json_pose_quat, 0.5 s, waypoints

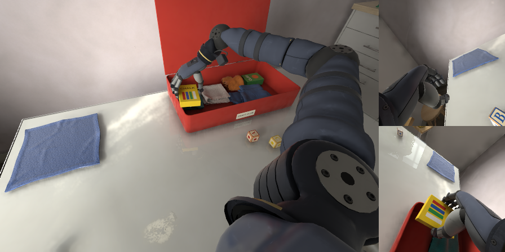R 511 -455 147, 0 0 -100, 61 80 0, 70, tips 15 5 125, 21 89 125, 4 90 125, -13 90 122, -28 86 109. L 472 252 134, 41 -26 -87, -87 18 -46, 30, tips 15 -25 124, 21 -69 125, 4 -70 125, -13 -69 122, -28 -72 109. Base. Head -45 46. Camera 107 -57 556, 49 -49 -72, -71 -71 0
{"right": {"position": [0.511, -0.455, 0.147], "rotation": [0.001, -0.320, -0.948, -0.001], "gripper": 0.070, "thumb": [0.015, 0.005, 0.125], "index": [0.021, 0.089, 0.125], "middle": [0.004, 0.090, 0.125], "ring": [-0.013, 0.090, 0.122], "little": [-0.028, 0.086, 0.109]}, "left": {"position": [0.472, 0.252, 0.134], "rotation": [0.086, -0.595, 0.763, -0.236], "gripper": 0.030, "thumb": [0.015, -0.025, 0.124], "index": [0.021, -0.069, 0.125], "middle": [0.004, -0.070, 0.125], "ring": [-0.013, -0.069, 0.122], "little": [-0.028, -0.072, 0.109]}, "base": [0.000, 0.000, 0.000], "head": [-0.784, 0.803]}

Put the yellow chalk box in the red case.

{"right": {"position": [0.449, -0.574, 0.124], "rotation": [0.002, -0.224, -0.975, -0.001], "gripper": 0.055, "thumb": [0.015, 0.019, 0.124], "index": [0.021, 0.082, 0.125], "middle": [0.004, 0.085, 0.125], "ring": [-0.013, 0.089, 0.122]}, "left": {"position": [0.471, 0.251, 0.134], "gripper": 0.029, "thumb": [0.015, -0.024, 0.124], "ring": [-0.013, -0.070, 0.122], "little": [-0.027, -0.072, 0.109]}}
